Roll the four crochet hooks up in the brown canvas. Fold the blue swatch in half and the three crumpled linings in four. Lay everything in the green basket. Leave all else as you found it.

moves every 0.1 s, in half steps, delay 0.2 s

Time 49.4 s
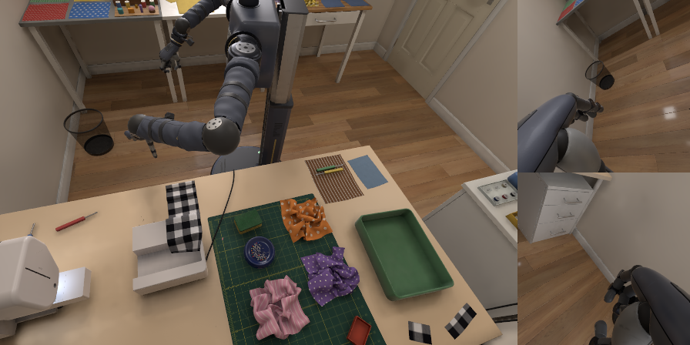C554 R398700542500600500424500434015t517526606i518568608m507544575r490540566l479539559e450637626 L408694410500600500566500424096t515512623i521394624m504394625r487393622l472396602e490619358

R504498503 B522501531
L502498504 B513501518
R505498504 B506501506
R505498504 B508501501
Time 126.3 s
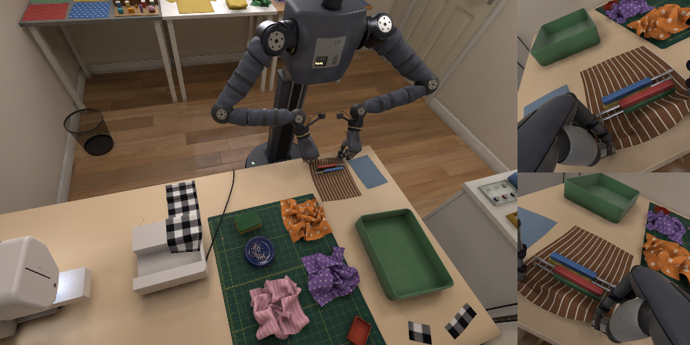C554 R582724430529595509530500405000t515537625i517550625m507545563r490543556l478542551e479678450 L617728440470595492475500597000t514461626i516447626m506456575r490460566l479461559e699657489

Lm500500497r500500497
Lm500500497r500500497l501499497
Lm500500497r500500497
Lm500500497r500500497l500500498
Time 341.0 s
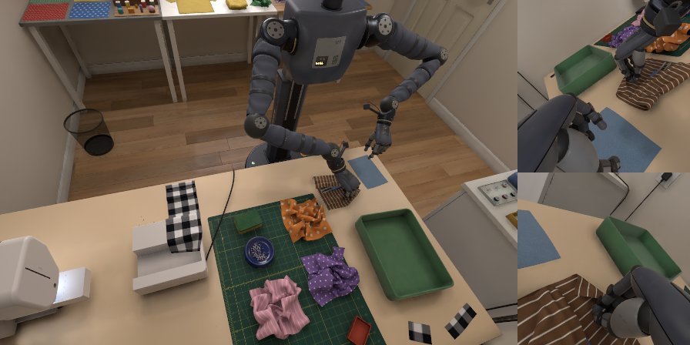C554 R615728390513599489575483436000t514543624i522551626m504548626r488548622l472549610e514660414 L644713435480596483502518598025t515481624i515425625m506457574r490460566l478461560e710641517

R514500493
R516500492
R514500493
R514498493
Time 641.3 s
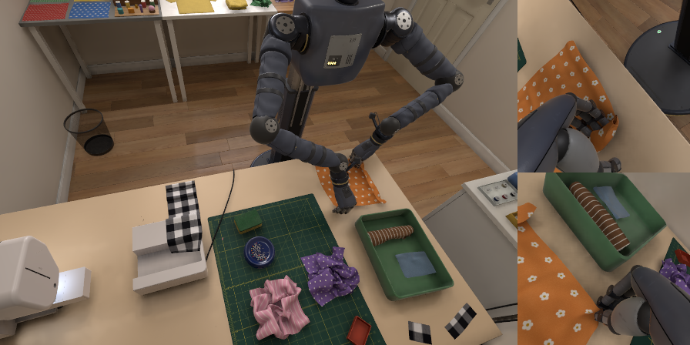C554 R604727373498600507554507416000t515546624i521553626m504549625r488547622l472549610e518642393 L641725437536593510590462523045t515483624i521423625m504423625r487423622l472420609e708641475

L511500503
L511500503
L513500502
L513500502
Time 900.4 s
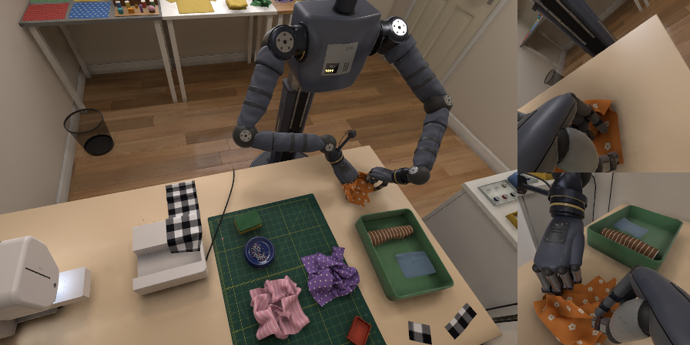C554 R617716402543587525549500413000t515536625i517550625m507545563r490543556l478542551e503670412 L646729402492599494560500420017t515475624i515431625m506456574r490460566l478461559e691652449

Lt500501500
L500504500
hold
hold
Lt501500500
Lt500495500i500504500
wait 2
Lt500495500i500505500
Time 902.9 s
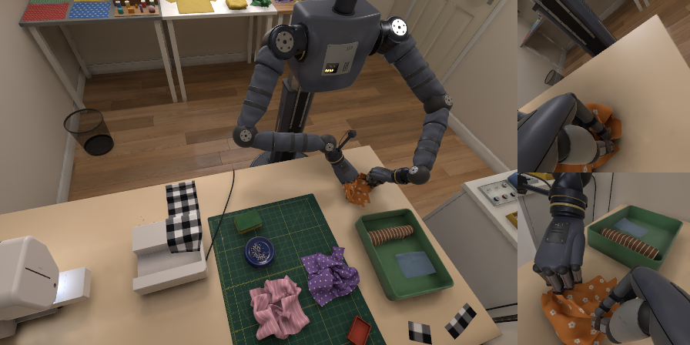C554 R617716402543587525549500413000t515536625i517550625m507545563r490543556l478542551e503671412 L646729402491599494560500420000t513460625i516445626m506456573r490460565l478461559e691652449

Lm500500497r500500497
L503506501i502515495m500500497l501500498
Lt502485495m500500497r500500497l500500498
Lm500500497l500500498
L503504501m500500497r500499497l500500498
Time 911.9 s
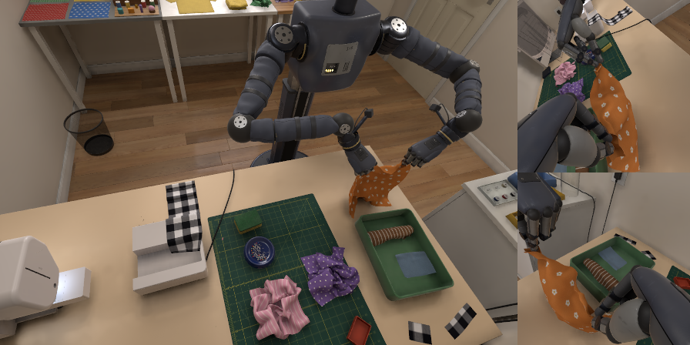C554 R610677385529593522560500420000t515536625i517550625m507545563r490543556l478542551e500644394 L655677395498600504590500545000t512461625i516448626m506455562r490457556l478458551e714630472

R502476486496498502500 L505476488501488502500e502482495
R502478486 L505476488500490500500e502482495
R502478486499498503500 L505476488500490500500
R503478485 L502478487500490500500
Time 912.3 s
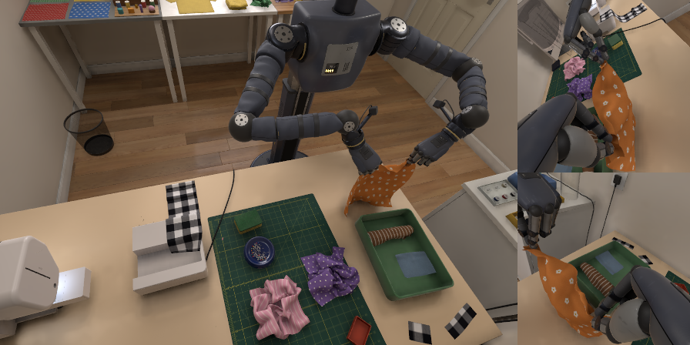C554 R610672382528594521561500421000t515536625i517550625m507545563r490543556l478542551e502641393 L657672393497600505585500552000t512461625i516448626m506455562r490457556l478458551e714627471

R503480485498498501500 L502480487501490502500
R502480486498498501500 L505480488501490502500
R501482488499498503500 L505480488500490500500
R502482490499498503500 L503480489500490500500
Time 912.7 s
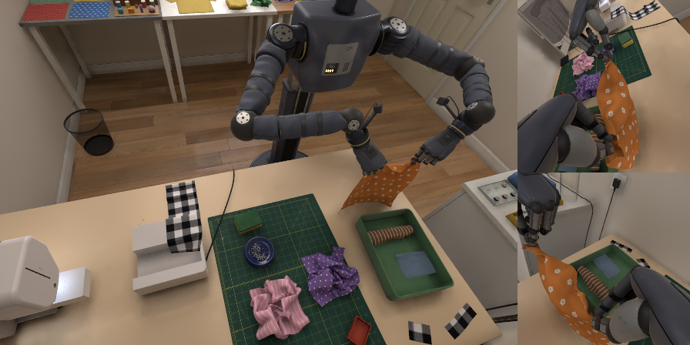C554 R611667378527594521562500422000t515536625i517550625m507545563r490543556l478542551e503638391 L657668390495600506581500558000t512461625i516448626m506455562r490457556l478458551e714625470

R502484487 L503482489502492499500
R502484487498498501500e503484494 L503484489502492499500
R503486489 L503484489500492500500
R503486489 L502486490501494502500
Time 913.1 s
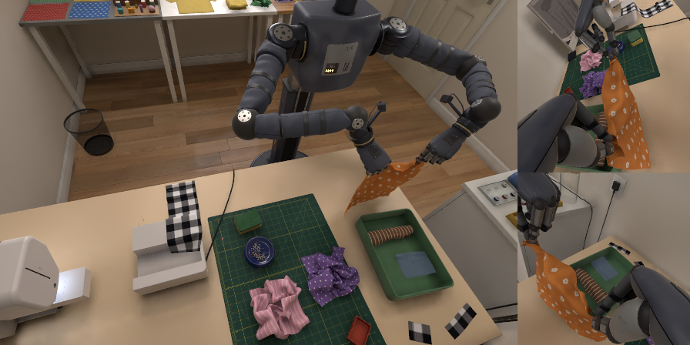C554 R611664376525595520563500422000t515536625i517550625m507545563r490543556l478542551e504635390 L658664388496600506577499564000t512461625i516448626m506455562r490457556l478458551e714624469

R503488492498500501500 L503488492501494502500
R503490492 L501490493500494500500
R502494495 L502492495
hold
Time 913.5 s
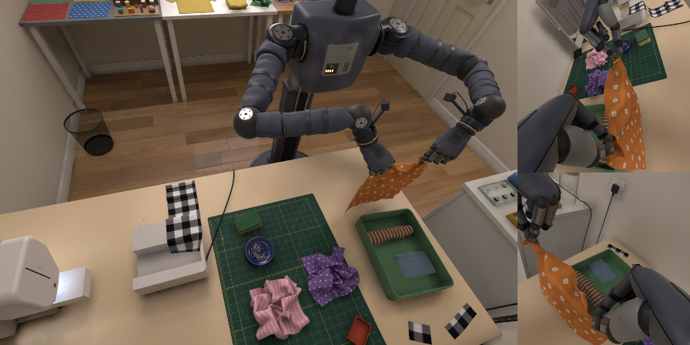C554 R612661374524595519563500423000t515536625i517550625m507545563r490543556l478542551e505633389 L659661386494600506574500567000t512461625i516448626m506455562r490457556l478458551e714623468

hold
hold
hold
hold
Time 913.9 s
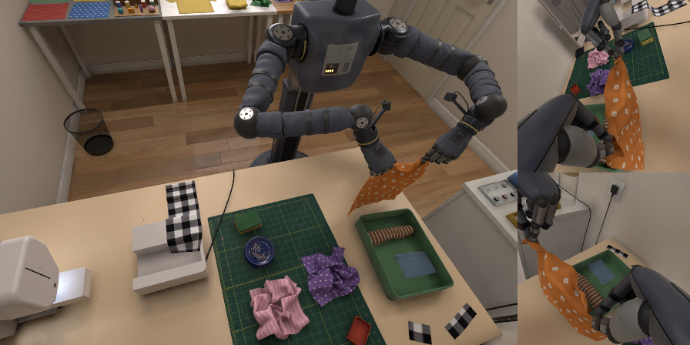C554 R612661373524595519563500423000t515536625i517550625m507545563r490543556l478542551e505633389 L659660385495600506574500568000t512461625i516448626m506455562r490457556l478458551e714623468

hold
hold
hold
hold
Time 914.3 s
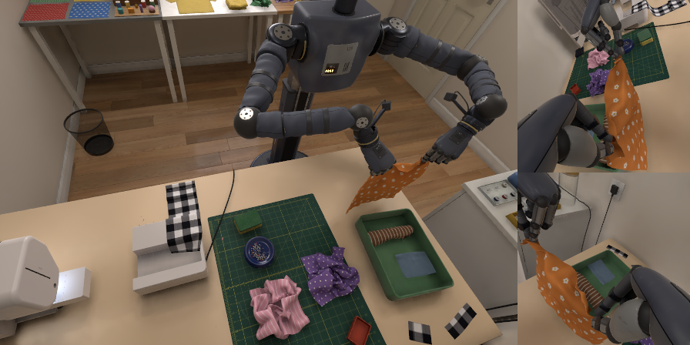C554 R612661373524595519563500423000t515536625i517550625m507545563r490543556l478542551e505633389 L659660385495600506574500568000t512461625i516448626m506455562r490457556l478458551e714623468

hold
hold
R498504501499498503500 L501506502
R498510501 L501510502
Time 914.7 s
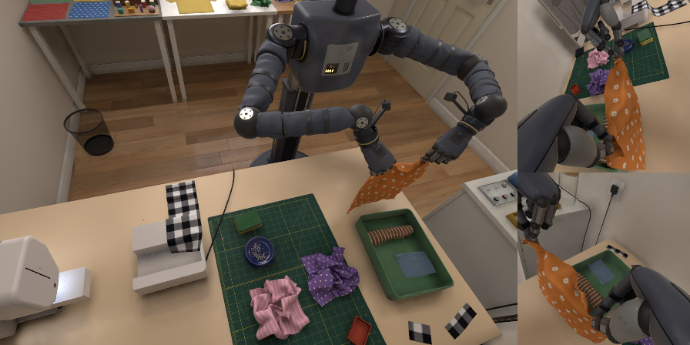C554 R612661373524595519563500423000t515536625i517550625m507545563r490543556l478542551e505633389 L659660385495600506574500568000t512461625i516448626m506455562r490457556l478458551e714623468

R498512501499498503500 L501512502
R498514501498498501500 L501514502
R498514501496498502500 L501516502
R498516501497498504500 L502516504499500498500
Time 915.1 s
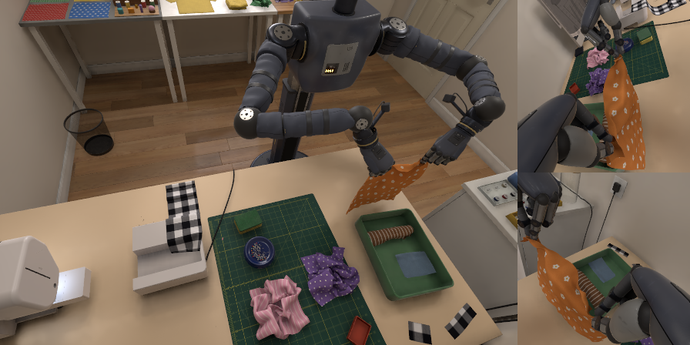C554 R611663373522596519564500423000t515536625i517550625m507545563r490543556l478542551e505634389 L659663386495600506574500568000t512461625i516448626m506455562r490457556l478458551e714623468

R497516504499496503500 L502516504
R497518504498496501500 L502516504
R497518504496498502500 L499518503
R497518504497498504500 L500520504
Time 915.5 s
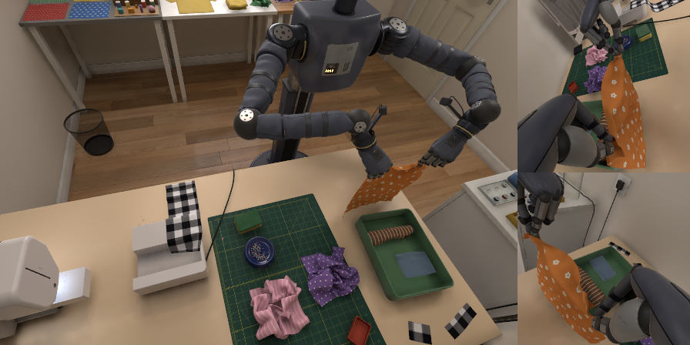C554 R611667374520596518566500425000t515536625i517550625m507545563r490543556l478542551e505635390 L660667386495600506574500568000t512461625i516448626m506455562r490457556l478458551e714625470

R497520504497498504500 L500520504497500499500
R500520504 L500520504
R499520507498498501500 L497520508
R498522510 L498522510
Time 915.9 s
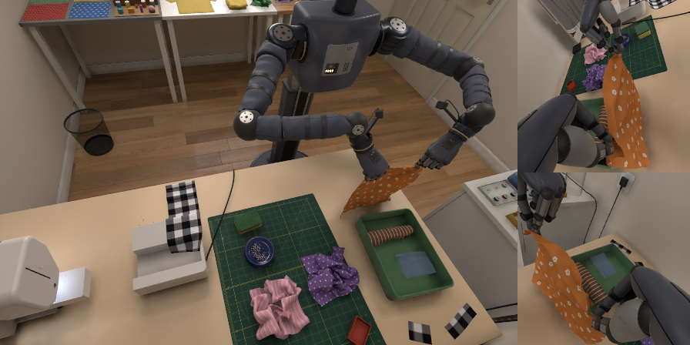C554 R610671374518597516567500426000t515536625i517550625m507545563r490543556l478542551e505637390 L659671387496600505574500568000t512461625i516448626m506455562r490457556l478458551e714627471

R497522511 L497522511
R496522513 L496522513
R495524516 L495524516
R494526519 L494524519
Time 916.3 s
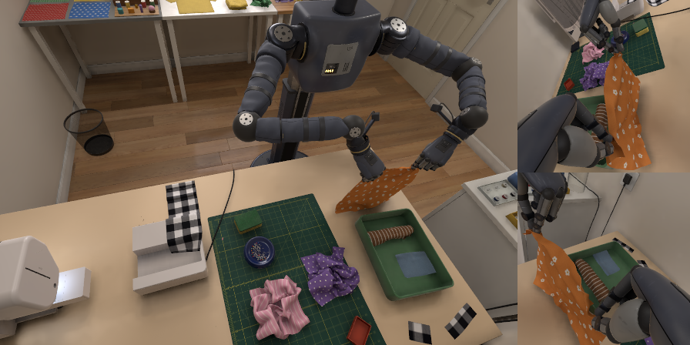C554 R610676377518597516568500426000t515536625i517550625m507545563r490543556l478542551e504640391 L659676389496600505574500568000t512461625i516448626m506455562r490457556l478458551e714628473

R493524522 L493524522
R494524523e492508506 L494524523
R492524524 L494526523
R493526526 L493526526
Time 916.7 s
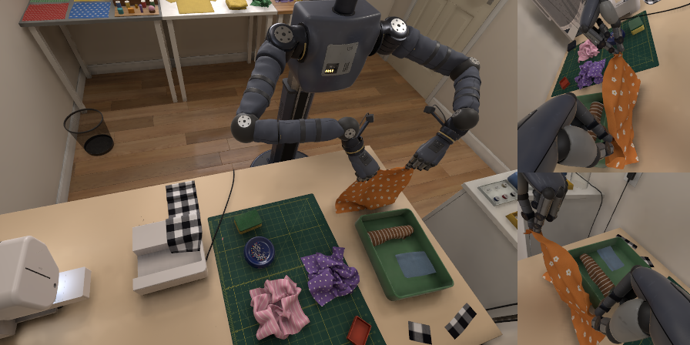C554 R609681381518597516568500426000t515536625i517550625m507545563r490543556l478542551e502642393 L658681394496600505574500568000t512461625i516448626m506455562r490457556l478458551e715629476

R493528526 L493526526
R493526526 L493526526
R492526524 L493526526e504498516
R492526524 L493528526
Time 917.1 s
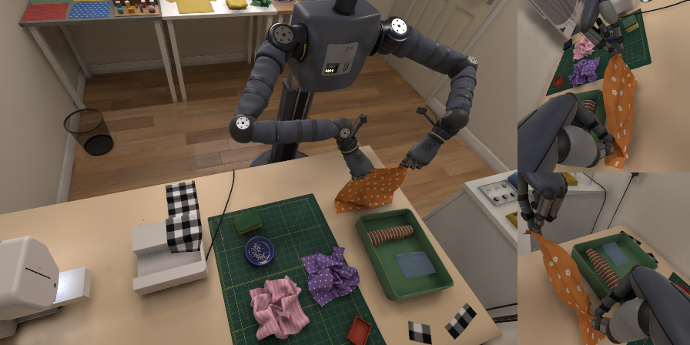C554 R607687387518597516568500426000t515536625i517550625m507545563r490543556l478542551e501646395 L656687399496600504574500568000t512461625i516448626m506455562r490457556l478458551e716631480

R493528526 L494526523
R494528523 L494528523
R494528523 L494528523
R492528524 L492528524
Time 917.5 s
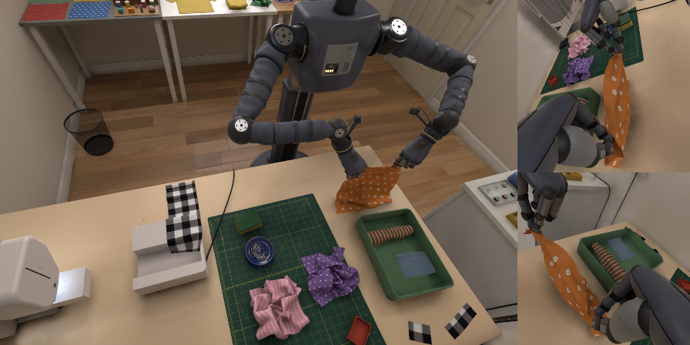C554 R606692391518597516568500426000t515536625i517550625m507545563r490543556l478542551e500649397 L655692404496600505574500568000t512461625i516448626m506455562r490457556l478458551e716631483

R492528524 L492528524
R492528524 L492528524
R492528524 L492528524
R493528526 L493528526
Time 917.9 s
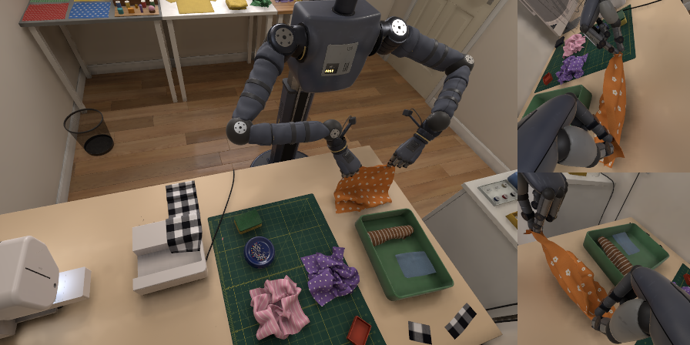C554 R605699397518597516568500426000t515536625i517550625m507545563r490543556l478542551e498654401 L654699410496600505574500568000t512461625i516448626m506455562r490457556l478458551e717632487

R493528526e494510510 L495526525
R493528526e495510512 L493526526
R492526524 L492526524
R493526526 L493526526
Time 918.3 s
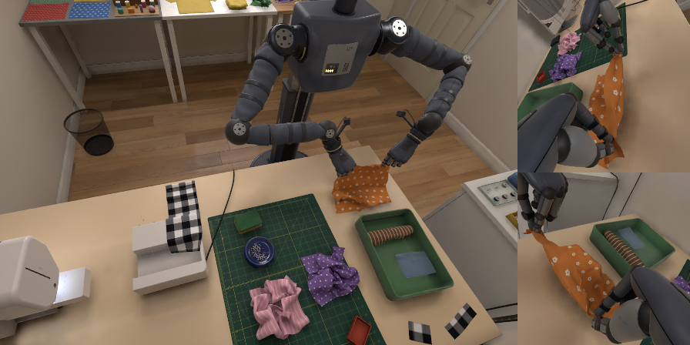C554 R603705403518597516568500426000t515536625i517550625m507545563r490543556l478542551e497657403 L652705415496600504574500568000t512461625i516448626m506455562r490457556l478458551e717633490

R492524524 L493526526
R493524526 L493524526
R493524526 L492522524
R493522526 L492522524
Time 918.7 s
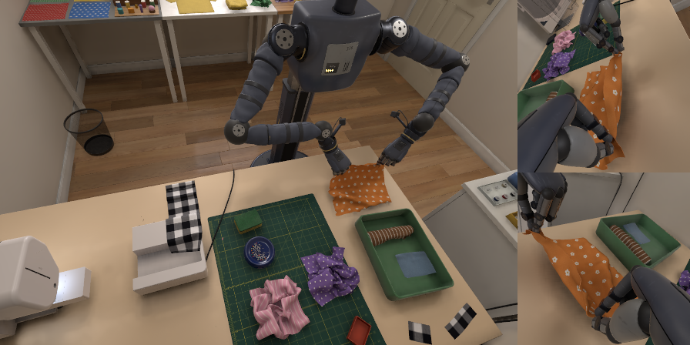C554 R602711408518597516568500426000t515536625i517550625m507545563r490543556l478542551e496660407 L651710421496600504574500568000t512461625i516448626m506455562r490457556l478458551e716634492

R493522526 L494522523
R492522524 L493524526
R492520524 L493522526
R492520524 L493520526
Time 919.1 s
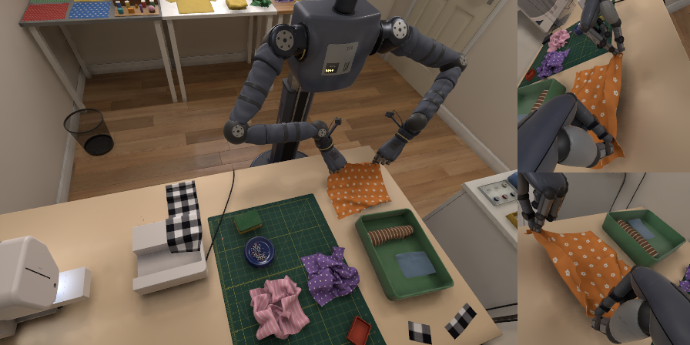C554 R600716414518597516568500426000t515536625i517550625m507545563r490543556l478542551e495664411 L649715426496600505574500568000t512461625i516448626m506455562r490457556l478458551e716635495

R494520523 L494518523
R494518523 L494518523
R494516523 L493516522
R493516522e497508508 L493516522
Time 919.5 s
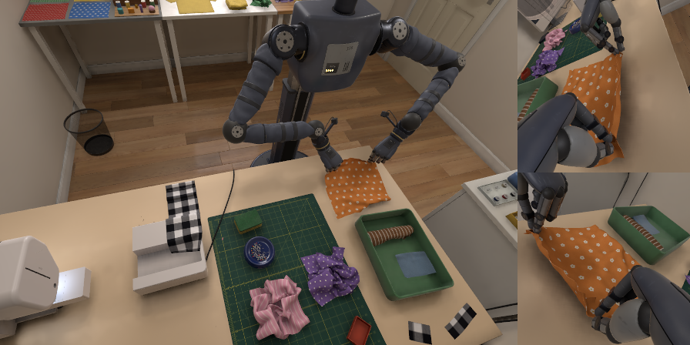C554 R599720419518597516568500426000t515536625i517550625m507545563r490543556l478542551e494667414 L648719431496600505574500568000t512461625i516448626m506455562r490457556l478458551e716636497

R494514519 L495514521
R496512518 L496512518
R496510518 L495510516
R495510516 L495510516
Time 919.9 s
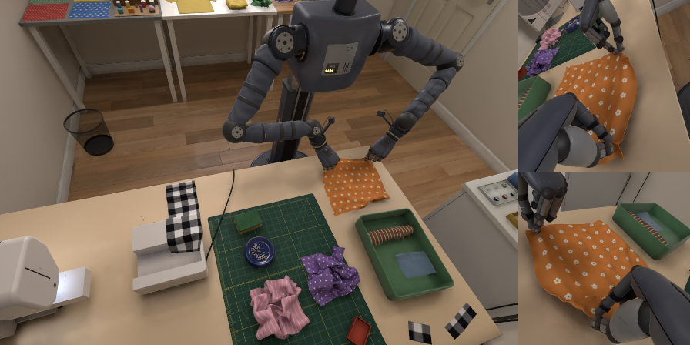C554 R598723423518597516568500426000t515536625i517550625m507545563r490543556l478542551e493669416 L647723435496600505574500568000t512461625i516448626m506455562r490457556l478458551e716637499

R496510513 L497508515
R496508513 L496508513
R496506513 L496508513
R497506511 L497506511
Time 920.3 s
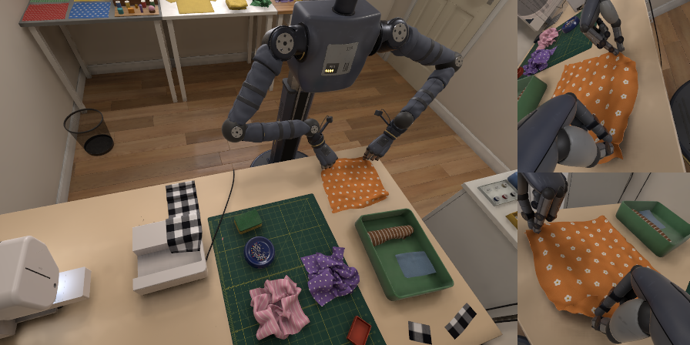C554 R597725426518597516568500426000t515536625i517550625m507545563r490543556l478542551e493670418 L646725439496600505574500568000t512461625i516448626m506455562r490457556l478458551e716637500

R497506511 L498504510
R497506511 L498504510
hold
hold
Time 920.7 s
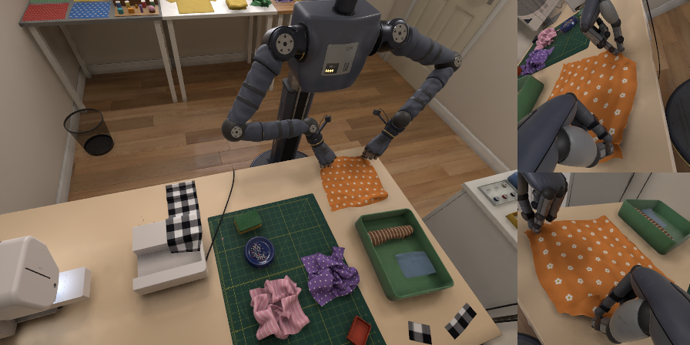C554 R596726429518597516568500426000t515536625i517549625m507545563r490543556l478542551e492671420 L646726441496600505574500568000t512461625i516448626m506455562r490457556l478458551e716637502

hold
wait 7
Rt502519492i503485493m500500502r500500502l500499501 L498500501t503492497i501506498m500500502r500501501l501501501
Rt501502497i500504499m500500506r500499504l501498505 Lt503505499i499493500m500502507r500502505l501502505
Rt500489499i498519500m499499510r500498508 Lt503515500i499482500m500500508r500501506
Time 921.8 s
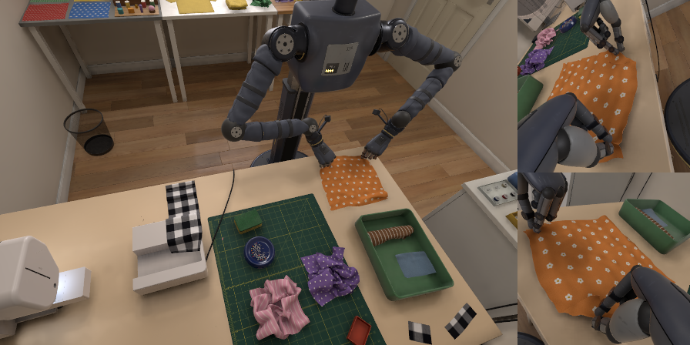C554 R596726429518597516568500426000t515536625i517550625m507545563r490543556l478542551e492671420 L645726441496600505574500568000t512461625i516448626m506455563r490457556l478458551e716637502

Rt500486500i498522500r500499505l501498507 Lt503517500i499480499m500499507r500501505
Rt500485501i498520501m500499504 Lm500500506
Rt500493500i499508500m500500502r500500502 Li499494500r500500502l500500502
Rt500498500i500501500r500500502 Lt500502500r500500502
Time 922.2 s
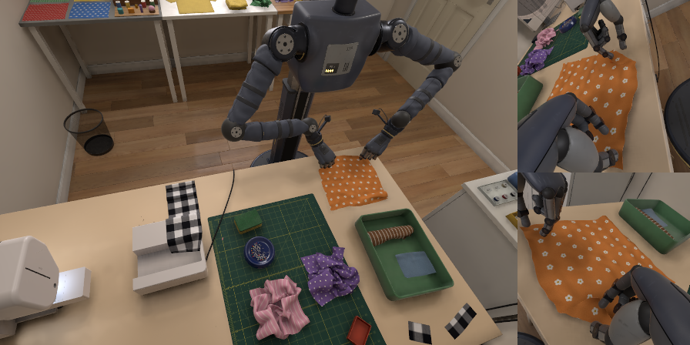C554 R596726429518597516568500426018t515524624i515570625m506544573r490541563l479539558e492671420 L645726441496600505574500568019t515476625i516429625m506456572r490459562l479460556e716637502

Rr500500502 Lr500500502
Rr500500502 Li500501500r500500502l500500502
hold
Rr500499501 Lr500501501
Lr500501501l500501501
hold
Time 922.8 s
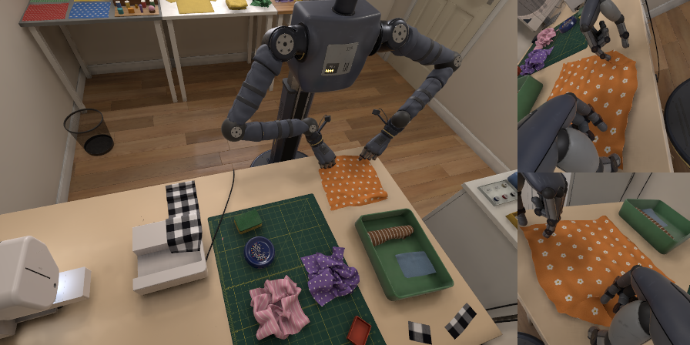C554 R596726429518597516568500426021t515522624i515572625m506544574r490540566l479539559e492671420 L645726441496600505574500568021t515478625i515428626m507457574r490460566l478461560e716637502

Ll501501500
R500498500 L500498500
R500496500500498500500 L497496499500502500500
R502490499 L495490498500504500500
R502488499499496503500 L493486499500506500500
R502484499497494504500 L493482499499508498500
R502482499497494504500 L492480497499510498500
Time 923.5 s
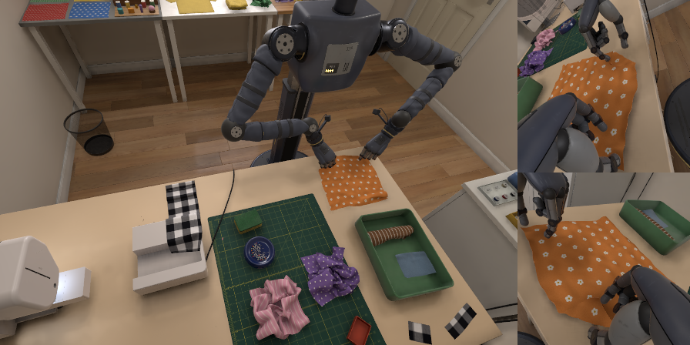C554 R596725429517597516568500427021t515522624i515572625m506544574r490540566l479539559e493671419 L645724441496600505575500566021t515478625i515428626m507457574r490460566l479461559e716637501

R502480499496494502500 L492478497499510498500
R502480499498494501500 L490478498497510499500
R502482499497492504500e506488481 L490478498497508499500
R501482497497492504500e508486480 L490480498500508500500
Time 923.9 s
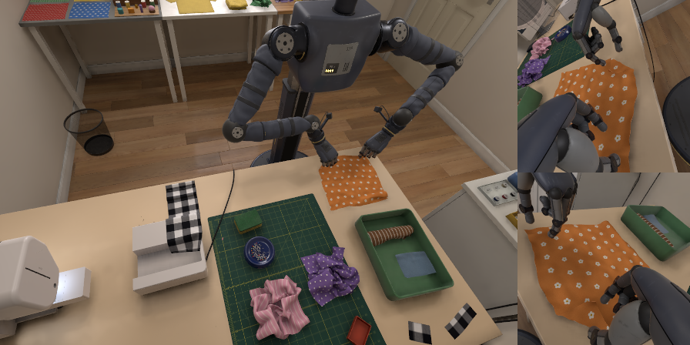C554 R597721428515598515572500430021t515522624i515572625m506544574r490540566l479539559e493669417 L643720441497600504579500561021t515478625i515428626m507457574r490460566l479461559e716636500

R504482498498494501500e506490486 L492482497500508500500
R502486499498496501500 L492484497499508498500
R500490500 L495488498
R500492500498498501500 L496492500500504500500
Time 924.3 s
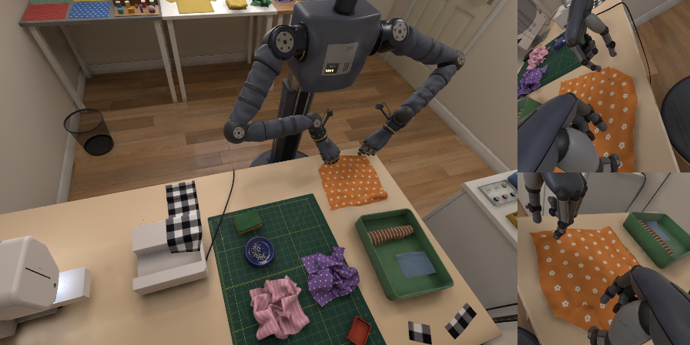C554 R597717428512598514575500434021t515522624i515572625m506544574r490540566l479539559e495667414 L641716440498600503583500556021t515478625i515428626m507457574r490460566l479461559e716635499

hold
R502498499
hold
hold
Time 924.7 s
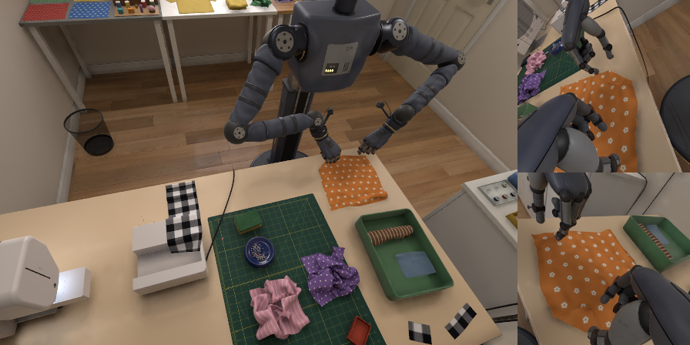C554 R597716428512598513576500435021t515522624i515572625m506544574r490540566l479539559e495667413 L641715440498600503584500554021t515478625i515428626m507457574r490460566l479461559e717635499

R502500499501500502500 L499498498
R505500497 L499498498500502500500
R511500494504498503500 L499496498498504501500
R514502493505498502500 L499496498499506498500
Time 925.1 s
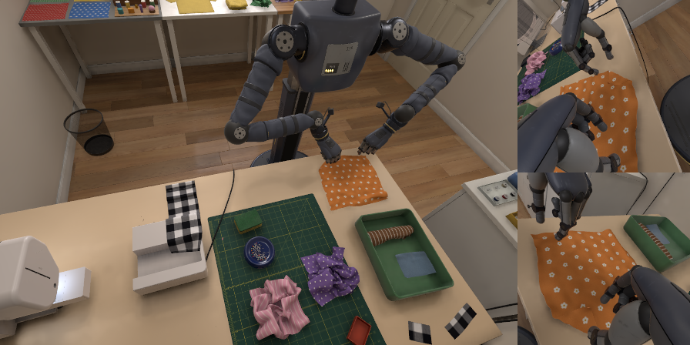C554 R598716427511599513576500435021t515522624i515572625m506544574r490540566l479539559e496667413 L640714440498600503585500553021t515478625i515428626m507457574r490460566l479461559e717635499

R519504488506498503500 L497496499499508498500
R520506487507498505500 L497494499500510500500
R520508487507496505500 L497494499498510501500
R520510490509496504500 L499494498498508501500e502492490
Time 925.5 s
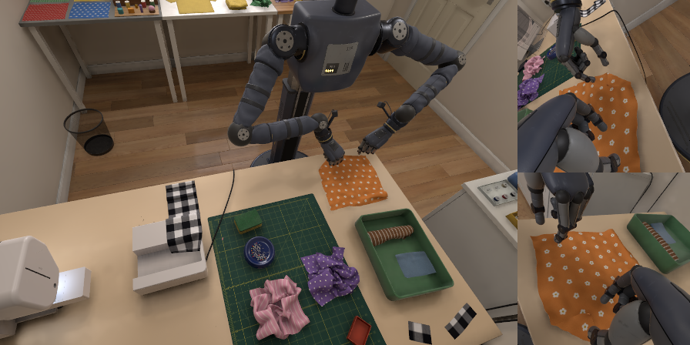C554 R601717425508598518577506436021t515522624i515572625m506544574r490540566l479539559e500667410 L640713440499600502588500548021t515478625i515428626m507457574r490460566l479461559e717635498

R518512491510496506500 L497494499499508498500
R516516492511496508500 L496494497499510498500
R511520492511496508500 L496494497500510500500
R507522496510498506500 L499494498500508500500
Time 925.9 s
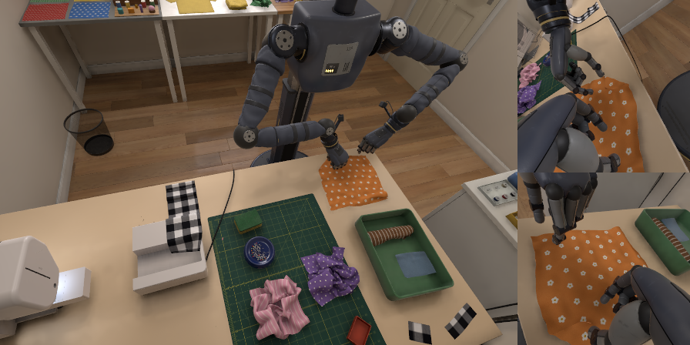C554 R605719424503597525578514439021t515522624i515572625m506544574r490540566l479539559e505666406 L639712439500600501591500542021t515478625i515428626m507457574r490460566l479461559e717634496

R500522500506498503500 L497494499500508500500
R497522504 L496494497497510499500
R494522505 L496494497497510499500
R490520507 L496494497500510500500
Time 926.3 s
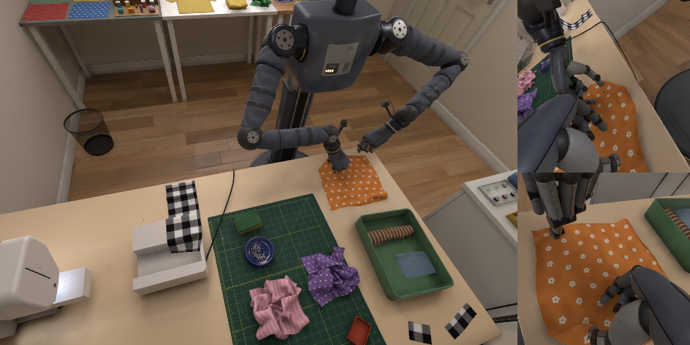C554 R606724423499595530579519442021t515522624i515572625m506544574r490540566l479539559e507666406 L639711439500600500593500536021t515478625i515428626m507457574r490460566l479461559e717634494

R485514510e488500504 L497494499500508500500
R481506512 L499496498500506500500
R480500513 L499498498499504498500
R481500515 L499498498500504500500
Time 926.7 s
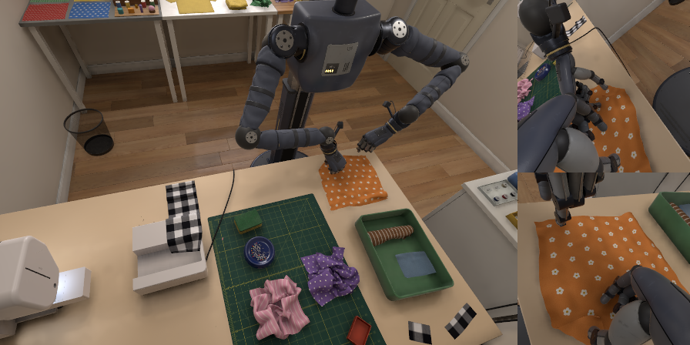C554 R603727425499595530579519442021t515522624i515572625m506544574r490540566l479539559e505667408 L638710438500600500595500530021t515478625i515428626m507457574r490460566l479461559e717634493

R481500515 L498498501500502500500
R481500515
R481500515
R481500515
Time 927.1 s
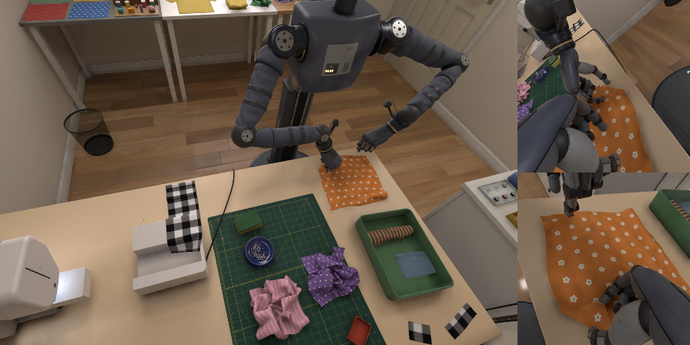C554 R599727429499595530579519442021t515522624i515572625m506544574r490540566l479539559e501667409 L638709438501600500596500529021t515478625i515428626m507457574r490460566l479461559e717634493

R479500516
R481500515
R481498515
R481498515
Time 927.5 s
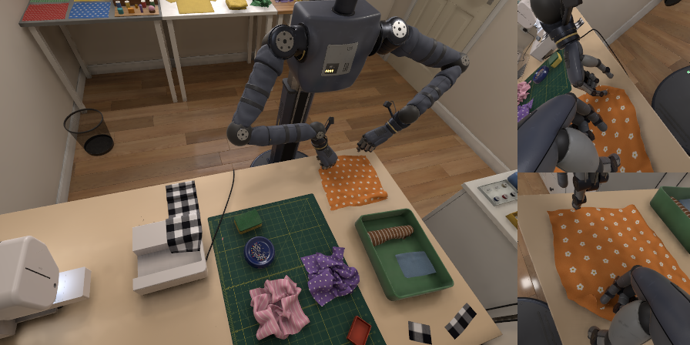C554 R594727432499595530579519442021t515522624i515572625m506544574r490540566l479539559e497667412 L638709438500600500596500529021t515478625i515428626m507457574r490460566l479461559e717634493

R481498515
R481500515
R480500513
R480498513
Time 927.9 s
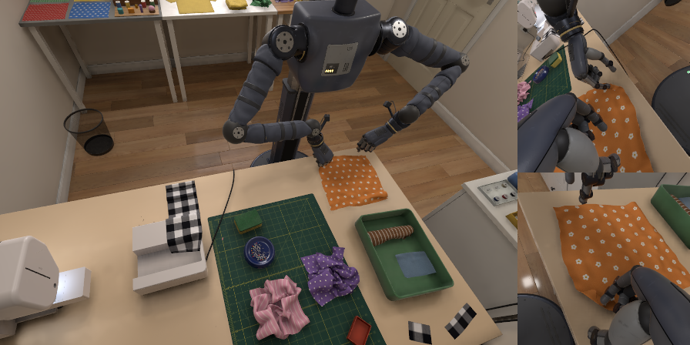C554 R590727435499595530579519441021t515522624i515572625m506544574r490540566l479539559e493666414 L638709438500600500596500529021t515478625i515428626m507457574r490460566l479461559e717634493

R480498513
R481500515
R480498513
R480494510
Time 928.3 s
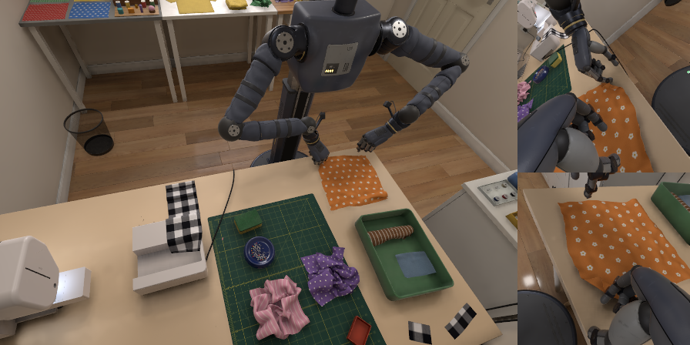C554 R586727438499595530579519442021t515522624i515572625m506544574r490540566l479539559e489666416 L638709438500600500596500529021t515478625i515428626m507457574r490460566l479461559e717634493

R485488510e488488499
R488482506
R492478502
R495478503
